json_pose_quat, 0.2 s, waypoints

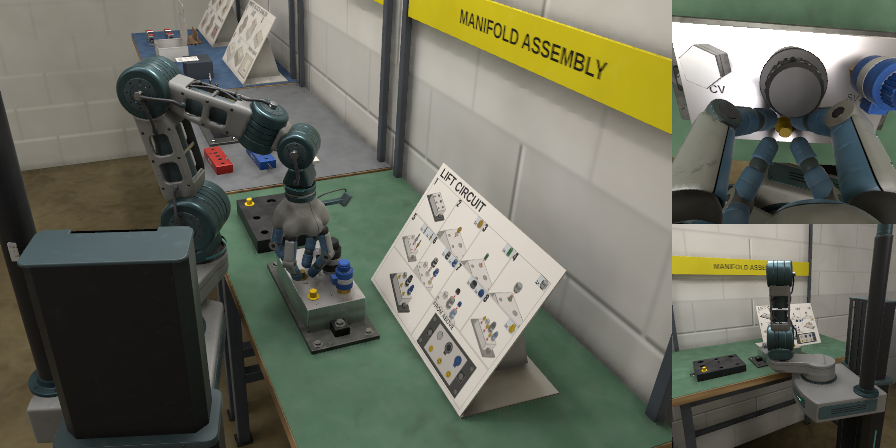R 162 -266 991, 0 0 -100, -91 42 0, 26, tips 0 -23 157, 22 0 158, 0 23 158, -23 0 158. Base. Camera -922 -248 1701, 87 -7 -49, -7 -100 1
{"arm": {"position": [0.162, -0.266, 0.991], "rotation": [0.001, 0.537, -0.844, -0.001], "gripper": 0.026, "thumb": [0.000, -0.023, 0.157], "index": [0.022, 0.000, 0.158], "middle": [0.000, 0.023, 0.158], "ring": [-0.023, 0.000, 0.158]}, "base": [0.000, 0.000, 0.000]}

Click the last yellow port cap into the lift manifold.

{"arm": {"position": [0.164, -0.265, 1.028]}, "base": [0.000, 0.000, -0.001]}
